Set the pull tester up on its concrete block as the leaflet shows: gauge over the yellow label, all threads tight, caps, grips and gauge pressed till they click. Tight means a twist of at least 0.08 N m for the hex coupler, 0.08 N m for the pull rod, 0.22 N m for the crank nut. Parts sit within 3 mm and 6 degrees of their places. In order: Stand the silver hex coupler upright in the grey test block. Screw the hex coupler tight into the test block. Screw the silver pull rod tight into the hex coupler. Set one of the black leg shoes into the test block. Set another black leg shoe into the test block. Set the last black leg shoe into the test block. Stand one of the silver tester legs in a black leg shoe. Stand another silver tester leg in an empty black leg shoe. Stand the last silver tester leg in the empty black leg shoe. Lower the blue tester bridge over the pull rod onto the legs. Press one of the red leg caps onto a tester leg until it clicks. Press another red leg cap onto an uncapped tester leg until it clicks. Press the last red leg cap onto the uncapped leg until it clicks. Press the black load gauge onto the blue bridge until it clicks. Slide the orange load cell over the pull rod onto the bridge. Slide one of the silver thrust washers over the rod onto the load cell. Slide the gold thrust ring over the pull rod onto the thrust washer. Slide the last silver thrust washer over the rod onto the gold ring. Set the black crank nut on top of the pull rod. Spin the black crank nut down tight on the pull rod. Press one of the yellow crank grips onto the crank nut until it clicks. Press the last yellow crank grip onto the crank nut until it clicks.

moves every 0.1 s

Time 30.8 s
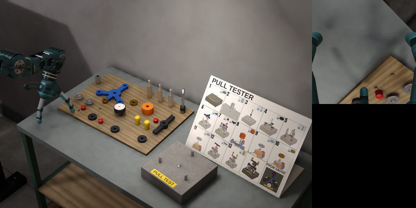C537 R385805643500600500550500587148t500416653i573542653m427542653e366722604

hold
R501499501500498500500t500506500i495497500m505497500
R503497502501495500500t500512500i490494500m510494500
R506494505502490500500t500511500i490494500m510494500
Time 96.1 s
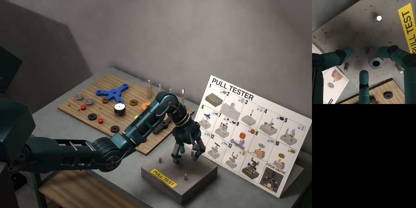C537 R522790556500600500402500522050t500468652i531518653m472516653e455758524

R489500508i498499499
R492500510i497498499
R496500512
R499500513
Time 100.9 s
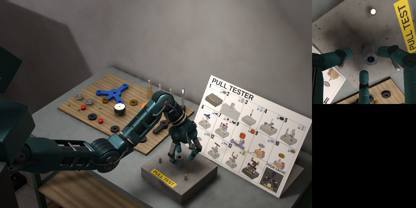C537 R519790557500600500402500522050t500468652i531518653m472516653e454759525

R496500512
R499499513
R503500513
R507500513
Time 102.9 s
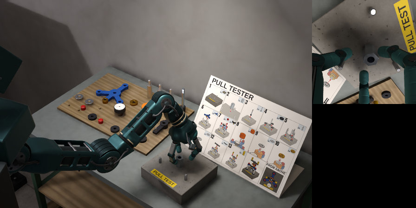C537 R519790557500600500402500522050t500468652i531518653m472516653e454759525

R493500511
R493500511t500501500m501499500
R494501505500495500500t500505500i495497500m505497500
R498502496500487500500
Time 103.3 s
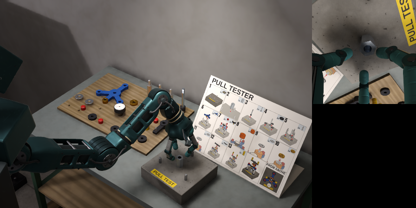C537 R516791561500600500402500519046t500470652i528516652m473515653e452759527

R501503489500481500500t500504500
R502503487500477500500t500503499i496498498m505497498
R502503487501477500500t500509497i488493495m512493495
R503503488501480500500t500500501i498499500m499500500
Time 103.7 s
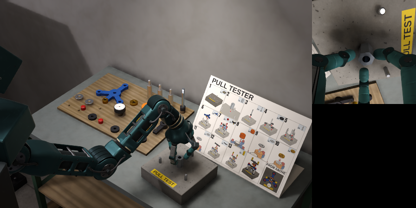C537 R517792557500600500401500489032t500476651i523513651m481511651e452765521

R502503492500487500500t500498501
R501501497500494500500m494504503
hold
hold
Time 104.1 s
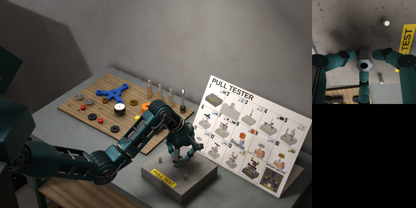C537 R517792554500600500403500477036t500474652i522513652m477513653e452767518

R499500500500498500500t500501500i499500500m501499500
R500499501t500505500i496498500m505497500
R500500501500513500500
R500500501500532501500t500505500i496498500m505497500
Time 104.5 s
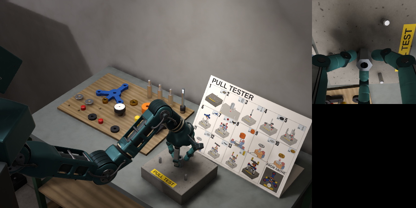C537 R517792555500600500403500477031t500477652i521512652m479512653e452766519

R500500500500546501500t500505500i496498500m505497500
R500499501500552500500t500505500i496498500m505497500
R500500500499550499500t500501500i499499500m502499499
R500500500499543500500t500504498i495497498m506497497
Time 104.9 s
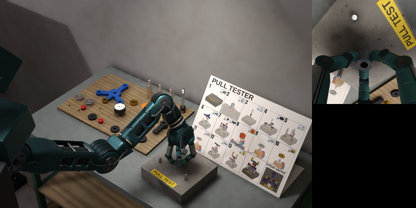C537 R517792555500600501413499549023t500480653i518510653m483510654e454759525

R500500500499528500500t500501499i498499499m502499499
R500500500499510500500t500499500i501500500m499500500
R499499500500487500500t500498500i502501500m498501500
R499500500500468500500t500497500i502501500m497501500
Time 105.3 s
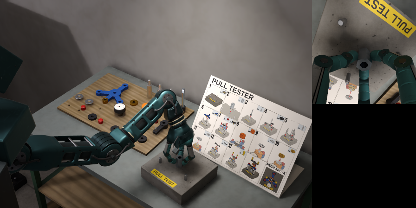C537 R517792555500600500422500563025t500479653i518511653m483510653e455756527

R500500500500454500500t500497500i503502500m497502500
R500500500500448500500t500496500i503502500m496503500
R500500499501450500500t500498500
R500500500501458500500t500505499i496498499m504498499
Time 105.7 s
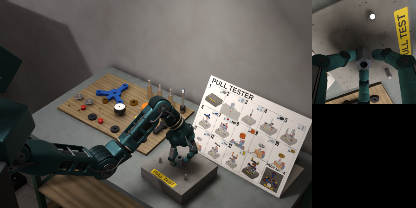C537 R517792555499600500400499499033t500475653i522512653m479512653e452765521

R501500499501473500500i495497500
Rt500506500
R500500500500512500500t500502500i495497500m504497500
R499500500500532500500t500504498i494496497m506497497
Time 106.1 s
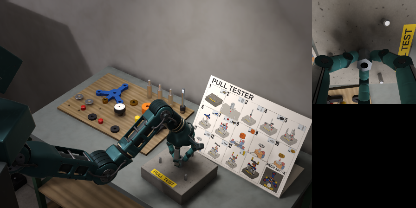C537 R517792555499600500402499482024t500480653i518510653m482510653e452766519

R499501501500547500500t500514493i482490489m518490490
R500500501500553500500t500523487i472484480m528484480
R500499501499550500500t500526485i470482477m530483478
R500499501499543500500t500519490i477486485m523487485
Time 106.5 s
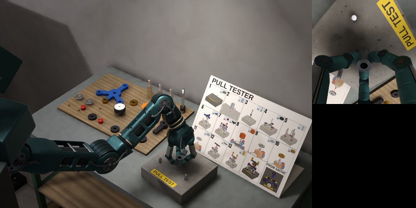C537 R517793555499600501413499549019t500482651i515509652m485509651e454759525

R500498500499528499500t500506497i492495496m508495496
R500498500499510500500t500499500i501500500m499501500
R500499500500487500500t500498500i501501500m498501500
R500499500500468500500t500498500i502501500m498501500
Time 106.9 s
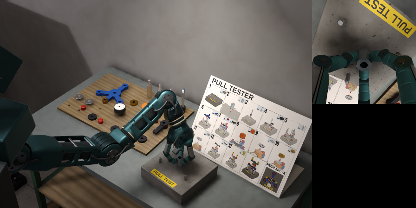C537 R517792555500600500422500563023t500480652i518510652m483510652e455756527

R499500500500454500500t500497500i501501500m498501500
R500500500500448500500t500497500i502501500m497502500
R500501499500451500500m498501500
R500500499500458500500t500502501i498499500m501499501
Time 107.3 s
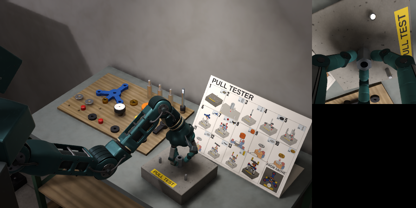C537 R517792555500600499400500499029t500477652i519511652m481511652e452765521

R500500499501473500500t500503501i500500501
Rt500504500i501500500m503498500
R500500500500512500500t500505500m504498500
R500500500500532500500t500505500m504497500
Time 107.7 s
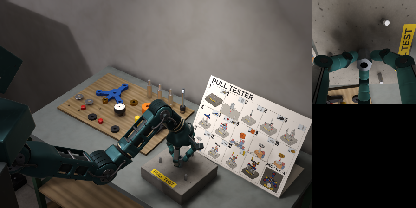C537 R517792555500600500402500482025t500480653i519511652m483510653e452766519

R500500500500546500500t500505498i492495497m507496497
R499501500500553500500t500515492i480488489m519489488
R499501500499550500500t500524485i470483480m529483478
R500500500499543500500t500520489i477487485m524486483
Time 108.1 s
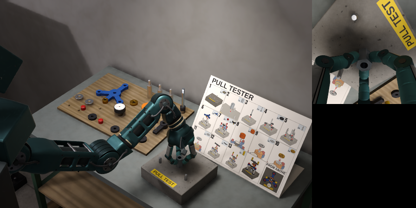C537 R517793555500600500413500549019t500482652i516509651m485509652e453759525

R500499500499527500500t500506498i493496497m508495497
R499499500500510500500t500498501i502501501m499501501
R499499500500487500500t500497501i503501501m498501501
R500500500500468500500t500497500i503502500m498501500
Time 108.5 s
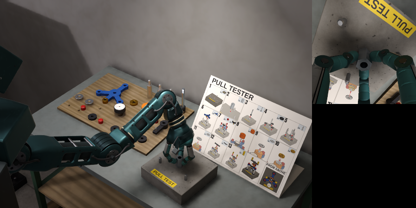C537 R517792555500600500422500563023t500480653i518510652m483510653e455756527

R500500500500454500500t500497500i503502500m497502500
R500500500500448500500t500495500i504502500m495503500
R500500500500450500500t500497500i502501501
R500500500501458500500t500504500i499499501m503498500
